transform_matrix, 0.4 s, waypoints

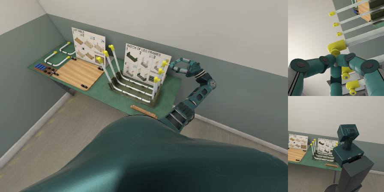R 512 -278 350, 48 88 -3, -68 36 -64, 0, tips 0 -9 151, 7 4 152, -5 3 152. Base. Camera 95 -13 779, 48 -10 -87, -20 -98 0
matrix: 0.554 -0.678 0.483 0.512 -0.328 0.355 0.875 -0.278 -0.765 -0.643 -0.025 0.350; gripper: 0.000; thumb: 0.000 -0.009 0.151; index: 0.007 0.004 0.152; middle: -0.005 0.003 0.152
base: 0.000 0.000 0.000

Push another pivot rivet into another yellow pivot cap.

matrix: 0.554 -0.678 0.483 0.514 -0.328 0.356 0.875 -0.276 -0.765 -0.643 -0.025 0.349; thumb: 0.001 -0.001 0.147; index: -0.002 -0.006 0.145; middle: 0.003 -0.003 0.147
